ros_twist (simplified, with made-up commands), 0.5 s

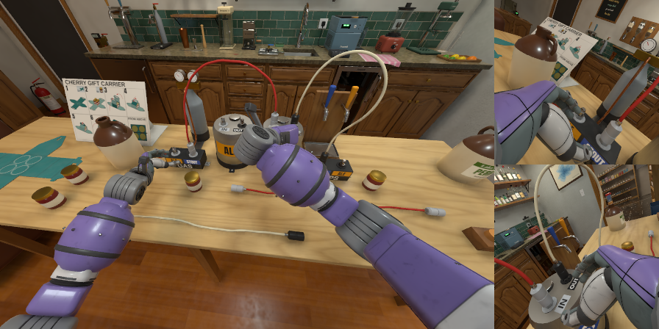R 628 -105 229, 85 5 -52, 8 -100 3, 56, tips 15 11 124, 24 82 125, 6 83 125, -10 40 66. L 618 290 111, 69 -51 -51, -61 -79 -3, 55, tips 16 -11 124, 24 -82 125, 6 -82 125, -10 -40 66. Base. Head 0 46. Camera 164 0 544, 70 0 -72, 0 -100 0

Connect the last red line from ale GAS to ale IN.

right_twist: {linear: {x: -0.016, y: -0.022, z: 0.010}, angular: {x: -0.05, y: 0.05, z: 0.03}}
right_gripper: {position: 0.056}
right_thumb: {thumb_x: 0.000, thumb_y: 0.000, thumb_z: 0.000}
right_index: {index_x: 0.000, index_y: 0.000, index_z: 0.000}
right_middle: {middle_x: 0.000, middle_y: 0.000, middle_z: 0.000}
right_ring: {ring_x: 0.000, ring_y: 0.000, ring_z: 0.000}
left_twist: {linear: {x: -0.002, y: -0.012, z: -0.001}, angular: {x: 0.07, y: 0.02, z: -0.03}}
left_gripper: {position: 0.056}
left_thumb: {thumb_x: 0.000, thumb_y: 0.000, thumb_z: 0.000}
left_index: {index_x: 0.000, index_y: 0.000, index_z: 0.000}
left_middle: {middle_x: 0.000, middle_y: 0.000, middle_z: 0.000}
left_ring: {ring_x: 0.000, ring_y: 0.000, ring_z: 0.000}
cmd_vel: {linear: {x: 0.000, y: 0.000}, angular: {z: 0.000}}
head: {pan: 0.00, tilt: 0.00}
